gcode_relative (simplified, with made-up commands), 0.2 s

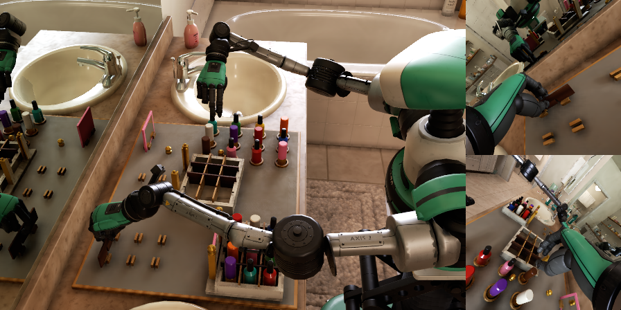R 579 -269 180, -1 30 -95, 2 95 30, 14, tips 15 32 124, 24 61 125, 7 62 125, -10 40 66, -21 39 59. L 791 116 60, 19 -1 -98, -98 0 -19, 0, tips 15 -42 124, 23 -54 125, 6 -54 125, -10 -41 57, -22 -41 51. Base. Camera 391 873 972, 10 -76 -64, -99 -12 -1

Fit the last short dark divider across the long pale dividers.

T2 G91 G1 X-11.8 Y-10.2 Z19.2 A0.1 B0.0 C-5.5 S0.0
